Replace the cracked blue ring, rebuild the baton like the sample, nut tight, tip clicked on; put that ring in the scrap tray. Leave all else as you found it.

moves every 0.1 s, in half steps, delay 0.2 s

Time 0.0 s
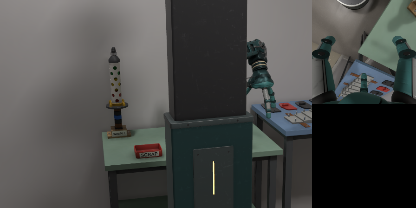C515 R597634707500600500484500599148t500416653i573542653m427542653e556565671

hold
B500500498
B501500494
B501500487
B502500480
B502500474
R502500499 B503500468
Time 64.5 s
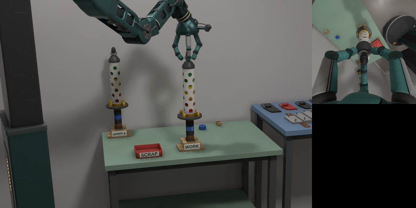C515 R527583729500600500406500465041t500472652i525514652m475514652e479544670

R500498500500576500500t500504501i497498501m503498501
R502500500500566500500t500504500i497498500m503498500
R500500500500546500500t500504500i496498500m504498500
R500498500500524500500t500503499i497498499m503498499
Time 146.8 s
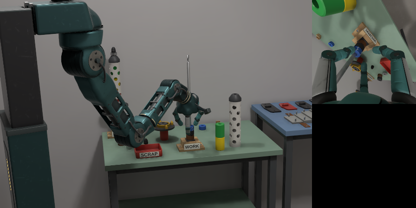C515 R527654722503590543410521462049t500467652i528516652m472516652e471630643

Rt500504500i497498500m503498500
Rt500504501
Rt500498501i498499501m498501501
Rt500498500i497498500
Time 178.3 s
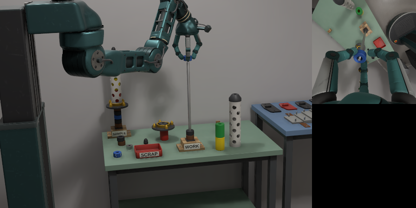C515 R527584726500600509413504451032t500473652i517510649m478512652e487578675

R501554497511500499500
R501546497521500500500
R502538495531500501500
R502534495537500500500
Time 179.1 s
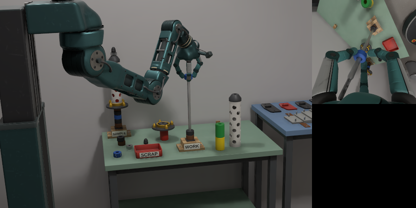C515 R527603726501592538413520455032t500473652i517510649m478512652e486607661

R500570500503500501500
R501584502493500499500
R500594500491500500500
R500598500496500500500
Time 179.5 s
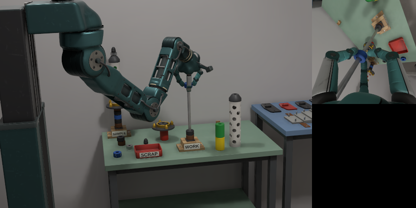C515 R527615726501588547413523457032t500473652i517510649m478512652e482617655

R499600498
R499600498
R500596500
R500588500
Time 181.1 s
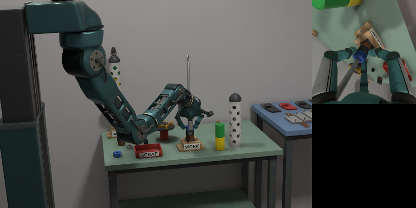C515 R527658726500590544413522456038t500469653i519511649m476514652e472630643

hold
Ri503502501m499501500
Ri502501501
hold
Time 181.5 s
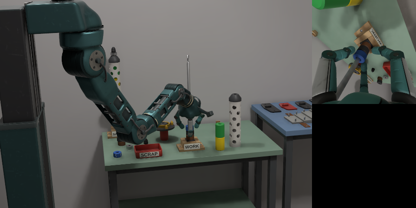C515 R527657726500590544413522456051t500466653i528516652m471517652e472630643

hold
R498486480
R495472462
R480468456
R462472464500502500500
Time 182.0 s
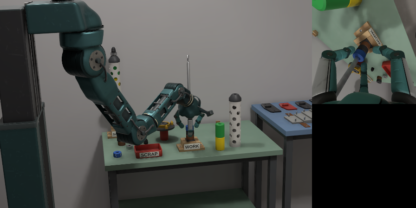C515 R526655722501590544413522456052t500466653i529517652m471517652e472631641

R430484482500504500500
R404494501500506500500
R390502516498506501500
R385506521498506501500
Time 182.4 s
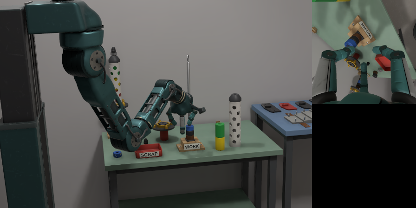C515 R513651718502590544412523459052t500466653i529517652m471517652e464636637

R387510524500506500500
R387514527500506500500
R387514531500506500500
R389516535499506503500
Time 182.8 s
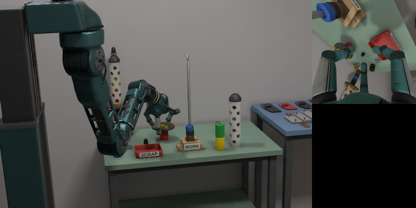C515 R490653723505590544410523463052t500466653i529517652m471517652e453638637

R393520537499506503500
R394522541500506500500
R398524543500506500500
R404524545500506500500
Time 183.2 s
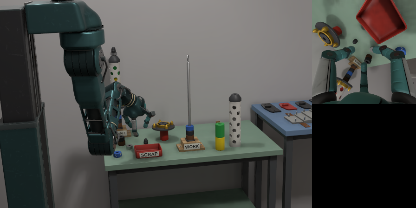C515 R467657730506590544408522467052t500466653i529517652m471517652e444638640

R424520536
R446516526501502502500
R473508513
hold
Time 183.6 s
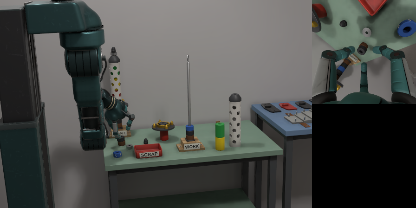C515 R450661738508590543407522470052t500466653i529517652m471517652e437635645

R500500500
hold
R500502500
R501512506
R505526513
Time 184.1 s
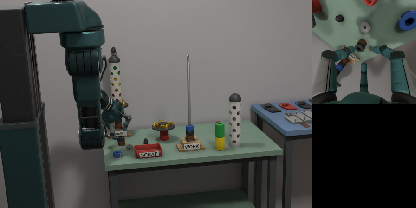C515 R449661738507590544407522470052t500466653i529517652m471517652e437635646

R506536519
R506542522t500503500i498499500m502499500
R505538520t500509500i493496500m506496500
R503530514t500502500i498499500m501499500
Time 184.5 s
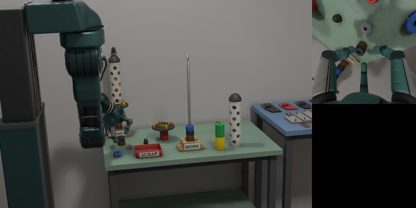C515 R450668742507590543407522470051t500466653i529517652m471517652e437634647

R502516508t500505498i494496498m506497498
R501506502t500506498i492495497m508495498
hold
Rt500497501i500500501m497502501
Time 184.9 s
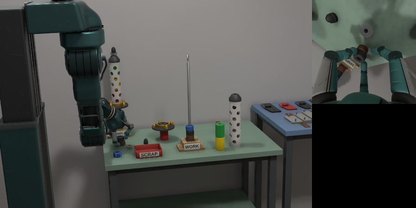C515 R451673744507590544407522470036t500473651i522513651m477513651e437633649

Ri500500502m496502501
Rt500501500i502501501m502499500
Rt500506498i496498498m508496498
R500500500t500507498i495497498m509495497
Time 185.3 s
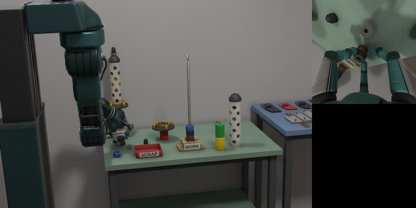C515 R451673744507590544407522470037t500471652i520512652m475514652e437633649

hold
hold
hold
R500478500
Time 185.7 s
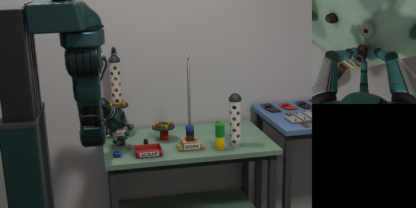C515 R451673744507590544407522470030t500473652i515509650m478513651e437633649

R504452500
R516426496
R528410493
R536398491498498501500
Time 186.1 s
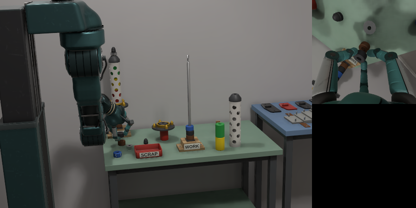C515 R452664744507590544407522470030t500473652i515509650m478513651e437633650

R539396492
R541398491499498498500
R541398491499498498500
R540398489500498500500
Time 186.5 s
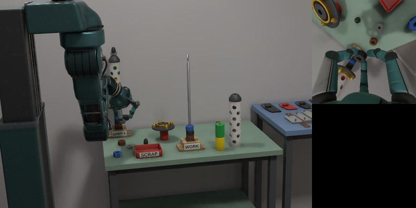C515 R461640742507590543408522469030t500473652i515509650m478513651e441629655

R542396488500498500500
R540398489500498500500
R541398491500498500500
R541398491500498500500
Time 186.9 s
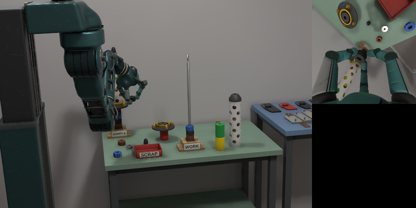C515 R468621740506590544408522467030t500473652i515509650m478513651e446622664

R543396490500498500500
R544398489500498500500
R549402489500498500500
R557408487
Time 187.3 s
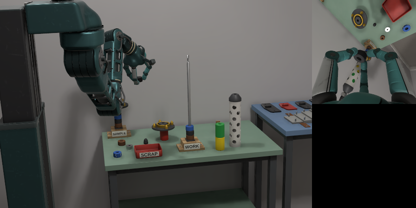C515 R477600738505590544409522466030t500473652i515509650m478513651e453609674

R566414483500498500500
R576422480500496500500
R584432478
R592444476500498500500
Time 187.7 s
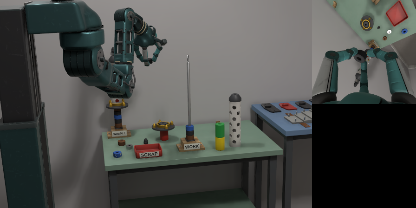C515 R490582734504590544409522464030t500473652i515509650m478513651e465595680

R596454476500498500500
R603466475
R603478475502498499500
R589492478502498499500m505496498
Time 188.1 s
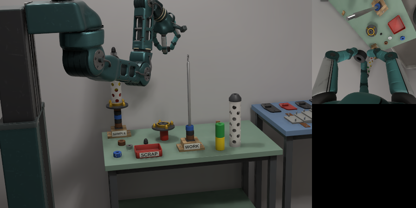C515 R510571729504590543410522463030t500473652i515509650m478513651e481585677

R570500482
R543516490
R519526496500500500500
R504522500
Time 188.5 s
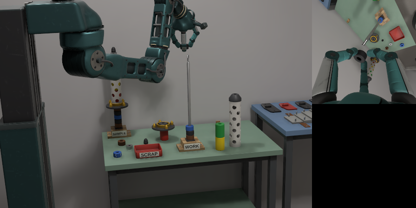C515 R526571726503590544410522462030t500473652i515509650m478513652e491583671

hold
Rm505496498
Rm505496498
R499502498m505495498
R502510499m505495498
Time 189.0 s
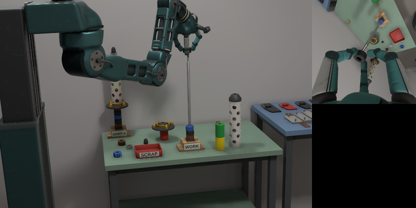C515 R526574726503590544410522462030t500473652i515509650m478513652e491585670

R504522500m505495498
R504532500m505495498
R502538499m505495498
R499546498m505495498
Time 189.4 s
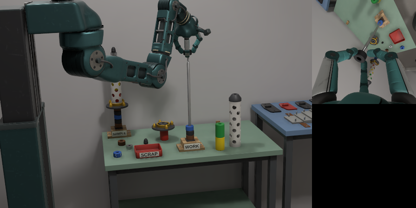C515 R527579725503590544410522462030t500473652i515509650m478513652e491589669

R498554501m505495498
R498568501m505495498
R500576500m505495498
R500588500m505495498
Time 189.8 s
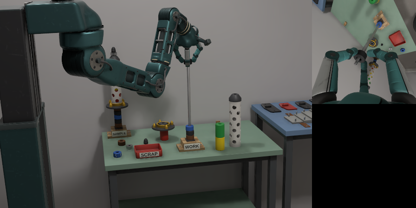C515 R527590726503590544410522462030t500473652i515509650m478513652e488598666

R500592500m505495498
R499596498m505495498
R499596498m505495498
R500598500m505495498
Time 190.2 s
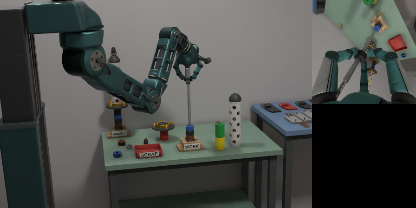C515 R527609726503590544410522462030t500473652i515509650m478513652e483611660

R500598500m505495498
R500598500m505495498
R500596500m505495498
R500592500m505495498
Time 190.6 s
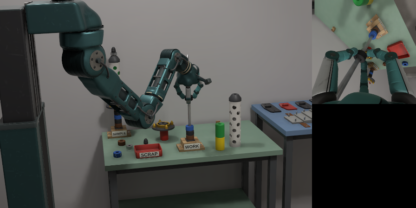C515 R527629726503590544410522462030t500473652i515509650m478513652e477622652

R499584498m505495498
R499564498m505495498
R500546500m505495498
R500534500m505495498
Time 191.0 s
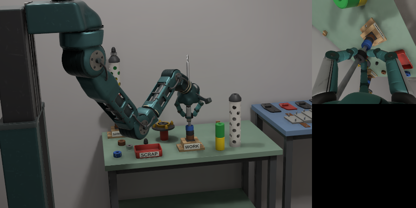C515 R527647725503590544410522462030t500473652i515509650m478513652e473628646

R500526500t500504499m504496498
R500514500t500501500m501499500
Rt500499500m499500500
Rt500499500i501501500m499501500
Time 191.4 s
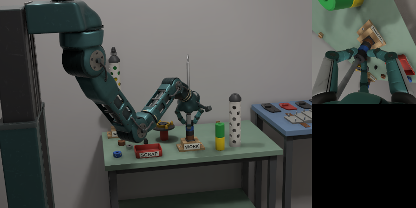C515 R527652726503590544410522462030t500473652i515509650m478513652e472629645

Rt500498500i502501500m498501500
R500500500t500498500i503502500m498501500
Rt500494500i508504501m495503500
Rt500495500i511506502m495503500
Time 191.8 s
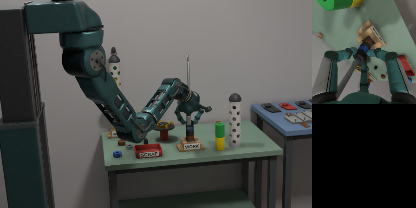C515 R527652726503590544410522462036t500470652i517510650m475514652e472629645

Rt500498500i510506502
hold
Ri504502501
hold
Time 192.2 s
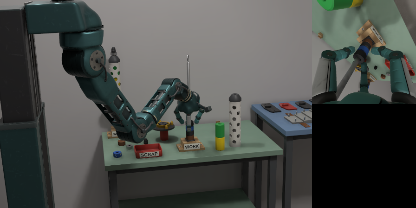C515 R527652725503590544410522462050t500466652i527516652m471517652e472629645

Rt500499500
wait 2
R499488482
R496474463
R488468454
R477470458497498499500
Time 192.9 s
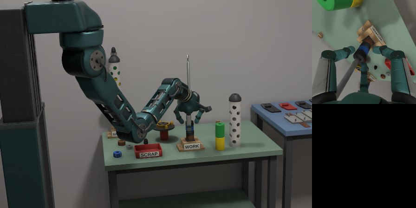C515 R527651723503590544410522462052t500465652i529517652m471517652e472630643

R454482475494500501500
R428496494489502501500
R405506510488504502500
R395512517485504502500
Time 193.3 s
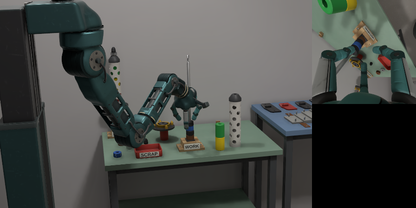C515 R520646716503591542410521461052t500465652i529517652m471517652e467633641

R396518526485504502500
R399522533486504503500
R402528541486502503500
R405532547486502503500
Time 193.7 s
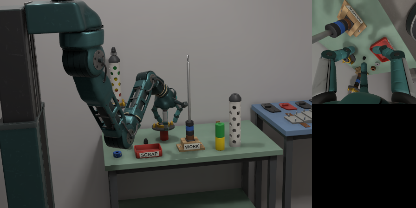C515 R498649720504595532409517462052t500465652i529517652m471517652e457633645

R406534548486504503500
R407534547488504502500
R407534547487504501500
R408534549487504501500
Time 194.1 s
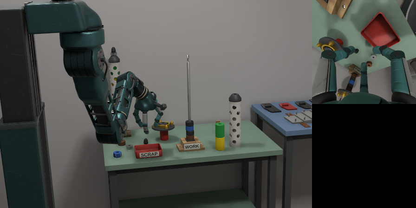C515 R478655729503597522408511464052t500465652i529517652m471517652e449630653

R410532548488502502500
R414532543488502502500
R433524535492502502500
R452516525494502501500
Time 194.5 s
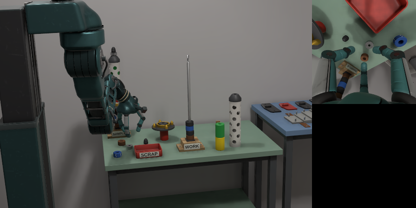C515 R459663739502599513407507465052t500465652i529517652m471517652e441622663

R476508511
R490504503
hold
R502500499
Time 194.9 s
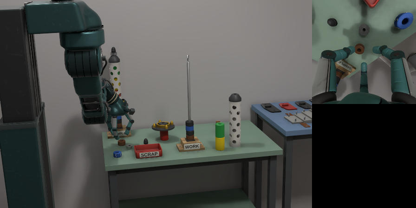C515 R450666743502600508406505466052t500465652i529517652m471517652e437618667

hold
hold
hold
hold
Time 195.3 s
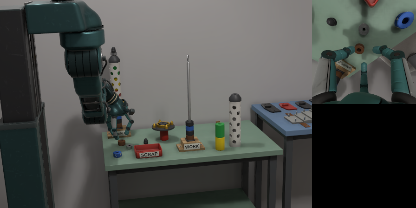C515 R451666743502600509406505466052t500465652i529517652m471517652e437618667

hold
R504512503
R505524504
R505534504
R503538505t500503500i498499500m502499500
R502536503t500508500i493496500m507496500
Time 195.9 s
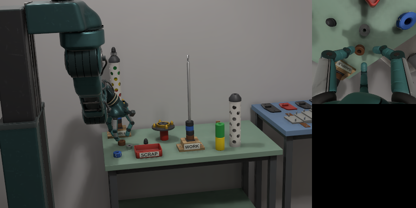C515 R451669744502600508406505466052t500465652i529517652m471517652e438618667

R501528502t500501500i499499500m501499500
R500516500t500504498i494497498m506497498
Rt500504500i497498500m503498500
Rt500504501
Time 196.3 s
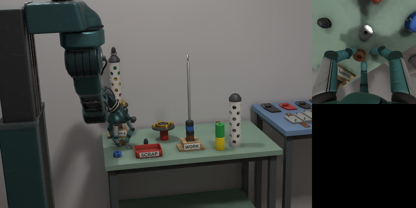C515 R452676745502600508406504466043t500470652i526515652m474515652e438618668

R500500500t500497501i498499501m498501501
Ri497498500
Rt500504499i497498499m504498499
Rt500510498i494497497m509495497
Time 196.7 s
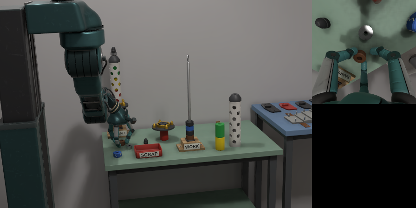C515 R452676745502600509406505466039t500471653i522513652m476514652e438618668

Rt500509498
Ri496498498m508496497
hold
hold
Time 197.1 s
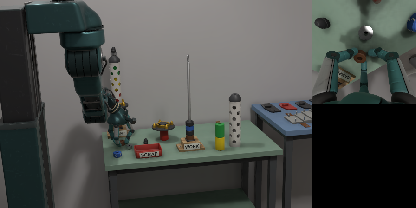C515 R452676745502600509406505466031t500474652i516509649m477513652e438618668

R502478499
R506452499
R520426495
R536412491
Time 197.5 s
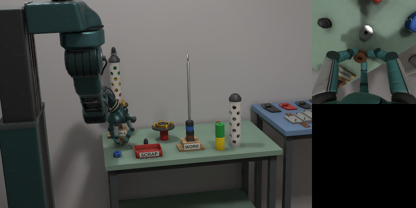C515 R452672745502600509406505466030t500474652i515509649m477513652e438618668

R549404486500498500500
R554404486
R554404486498498501500
R553404489498496501500
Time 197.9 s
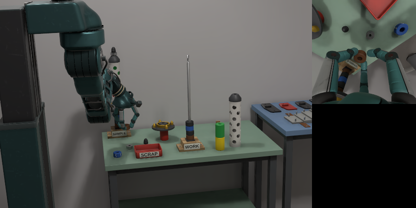C515 R461653742502600509407505465030t500474652i515509649m477513652e443617668

R555404488
R554404486500498500500
R554402486500498500500
R554402486
